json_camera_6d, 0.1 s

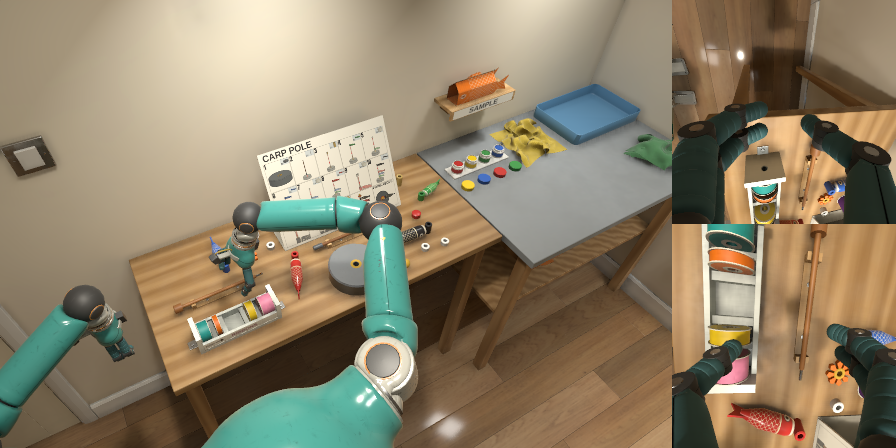R -262 139 1283, -27 65 70, -60 -69 41, 84, tips 0 -49 146, 12 47 147, -12 57 147. L -502 274 1151, -7 51 86, -48 -77 42, 31, tips 0 25 145, 12 -23 146, -12 -23 147. Base. Camera 1151, 0 -68 -73
{"right": {"position": [-0.262, 0.139, 1.283], "rotation": [-0.755, 0.307, -0.579, -0.595, -0.691, 0.410], "gripper": 0.084, "thumb": [0.000, -0.049, 0.146], "index": [0.012, 0.047, 0.147], "middle": [-0.012, 0.057, 0.147]}, "left": {"position": [-0.502, 0.274, 1.151], "rotation": [-0.877, 0.378, -0.295, -0.475, -0.771, 0.424], "gripper": 0.031, "thumb": [0.000, 0.025, 0.145], "index": [0.012, -0.023, 0.146], "middle": [-0.012, -0.023, 0.147]}, "base": [0.000, 0.000, 0.000]}

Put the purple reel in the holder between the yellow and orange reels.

{"right": {"position": [-0.259, 0.115, 1.306], "rotation": [-0.728, 0.452, -0.516, -0.658, -0.672, 0.340], "gripper": 0.084, "thumb": [0.000, -0.049, 0.146], "index": [0.012, 0.048, 0.147], "middle": [-0.012, 0.057, 0.147]}, "left": {"position": [-0.501, 0.274, 1.151], "rotation": [-0.877, 0.378, -0.295, -0.475, -0.770, 0.425], "gripper": 0.031, "thumb": [0.000, 0.025, 0.145], "index": [0.012, -0.023, 0.146], "middle": [-0.012, -0.023, 0.147]}, "base": [0.000, 0.000, 0.000]}
